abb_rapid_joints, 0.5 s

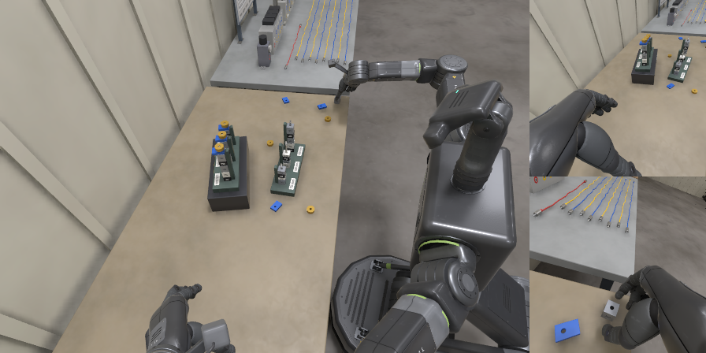R joints 134 85 -123 107 -128 89 -63, 464 -561 55, 33 0 -94, 0 -100 0, 27, tips 15 17 124, 15 76 126, 6 43 74, -10 40 66, -21 39 59. L joints 133 62 -75 45 115 -116 -17, 436 483 335, -22 -37 -91, -87 50 0, 96, tips 15 12 123, 21 -106 124, 4 -106 125, -13 -107 122, -28 -104 102. Torso joints 190. Base. Camera 257 557 871, 31 -56 -77, -91 -40 -8
T_ROB_R: MoveAbsJ [133.5,85.3,-122.5,107.3,-127.7,89.3,-62.5], vmax, fine, tool0;
T_ROB_R: g_MoveTo 27.3;
T_ROB_R: Set_thumb [14.9,17.2,124.5];
T_ROB_R: Set_index [15.1,75.9,125.8];
T_ROB_R: Set_middle [6.0,43.2,74.0];
T_ROB_R: Set_ring [-9.9,39.8,65.8];
T_ROB_R: Set_little [-21.2,39.5,59.1];
T_ROB_L: MoveAbsJ [132.6,62.3,-75.2,44.6,115.1,-115.8,-17.3], vmax, fine, tool0;
T_ROB_L: g_MoveTo 96.0;
T_ROB_L: Set_thumb [15.0,12.0,123.1];
T_ROB_L: Set_index [21.1,-105.7,124.2];
T_ROB_L: Set_middle [4.0,-106.2,125.3];
T_ROB_L: Set_ring [-12.6,-106.9,121.5];
T_ROB_L: Set_little [-28.2,-104.4,102.2];
Set_torso [189.6];
Set_base [0.0,0.0,0.0];

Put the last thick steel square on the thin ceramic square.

T_ROB_R: MoveAbsJ [129.8,85.4,-124.0,105.1,-129.2,84.8,-61.0], vmax, fine, tool0;
T_ROB_R: g_MoveTo 15.5;
T_ROB_R: Set_thumb [15.0,25.4,124.5];
T_ROB_R: Set_index [15.3,65.0,125.9];
T_ROB_R: Set_middle [6.0,43.3,74.2];
T_ROB_R: Set_ring [-10.0,39.7,65.8];
T_ROB_R: Set_little [-20.9,39.3,59.1];
